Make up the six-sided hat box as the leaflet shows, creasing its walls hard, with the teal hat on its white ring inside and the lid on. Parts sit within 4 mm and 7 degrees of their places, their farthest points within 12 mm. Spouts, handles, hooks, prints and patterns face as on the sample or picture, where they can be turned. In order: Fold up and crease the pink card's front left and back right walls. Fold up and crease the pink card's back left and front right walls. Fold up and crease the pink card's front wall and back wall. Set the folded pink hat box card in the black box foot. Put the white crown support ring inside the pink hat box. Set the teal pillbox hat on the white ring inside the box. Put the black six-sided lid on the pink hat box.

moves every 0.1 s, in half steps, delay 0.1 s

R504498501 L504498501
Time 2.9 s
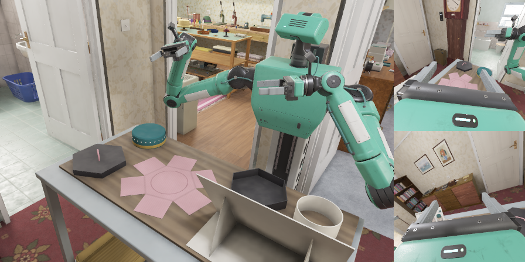C529 R467566521463509407412529538110e471642612 L551573467402513513514512598110e650635418

R504492501 L504492501
R504478501e499480502 L504478501e500482500
R503460503e500462500 L502462501e500466500
R503448503e499450502 L503450503e500454500
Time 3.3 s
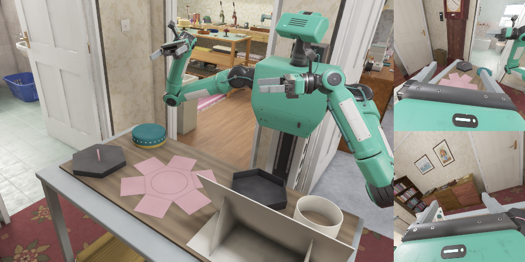C529 R467561521463510407412529538110e470638613 L551569467402513513514512598110e650631418

R504448501e497448503 L503448503e497452500
R503452500e499454502 L504452501e500456500
R503464500e504470495 L503464500e505468504
Le507486504
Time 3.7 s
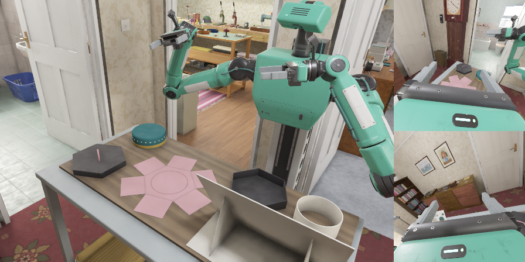C529 R467553521463510407412529538110e470630613 L551560467402513513515512598110e649623417

hold
hold
hold
hold
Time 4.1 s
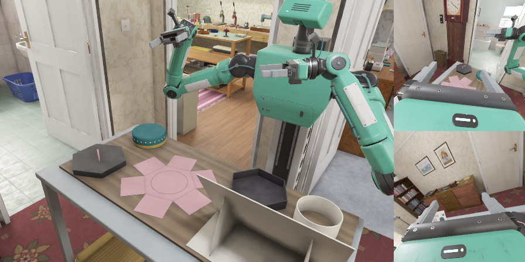C529 R467552521463510407412529538110e471628612 L550560467402513513515512598110e650621418

hold
B499494499
B497484498
R499498504 B494471497
B492460496
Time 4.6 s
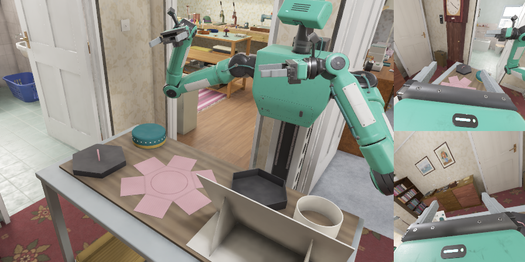C529 R465551524463510408412528538110e467628617 L548560469402513513515512598110e645621422

R494500511 B490450495
B489443494
B488438493
B487434492
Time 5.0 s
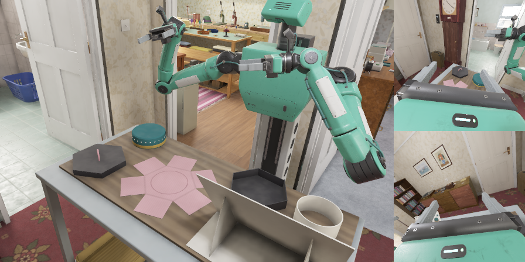C529 R450552539462510408413529539110e455628630 L533559483402513515516512598110e631621433

B487433492
B487434493
B487438493
B488443493
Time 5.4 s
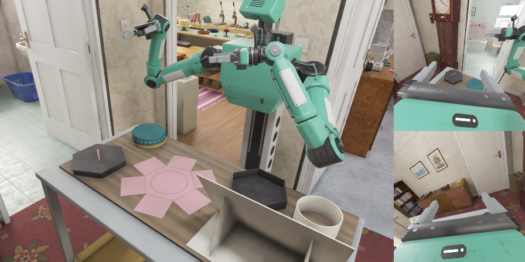C529 R426552565460510409414529541110e432628658 L508560507402514517519512598110e603621456

B491451494
B493460496
B494471497
B496483498
